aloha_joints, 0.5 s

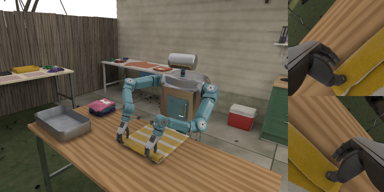R joints 102 19 -111 70 79 -57 55, 629 -117 846, -24 -1 -97, 97 4 -24, 39, tips 14 20 124, 21 74 125, 4 74 125. L joints 64 10 -38 71 26 -91 30, 628 123 846, -24 0 -97, -97 3 24, 39, tips 15 -20 124, 21 -74 125, 4 -74 125. Torso joints 245. Base. Camera 1403 690 1576, -72 -60 -34, -64 76 2
[1.115, 0.168, -0.658, 1.241, 0.450, -1.581, 0.516, 0.41, 0.015, -0.020, 0.124, 0.021, -0.074, 0.125, 0.004, -0.074, 0.125, 1.788, 0.336, -1.938, 1.218, 1.385, -0.993, 0.956, 0.41, 0.014, 0.020, 0.124, 0.021, 0.074, 0.125, 0.004, 0.074, 0.125, 0.245, 0.000, 0.000, 0.000]

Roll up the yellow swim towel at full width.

[1.085, 0.176, -0.666, 1.259, 0.431, -1.551, 0.526, 0.41, 0.015, -0.020, 0.124, 0.021, -0.073, 0.125, 0.004, -0.074, 0.125, 1.772, 0.345, -1.951, 1.246, 1.338, -0.966, 1.001, 0.41, 0.015, 0.020, 0.124, 0.021, 0.073, 0.125, 0.004, 0.073, 0.125, 0.245, 0.000, 0.000, 0.000]
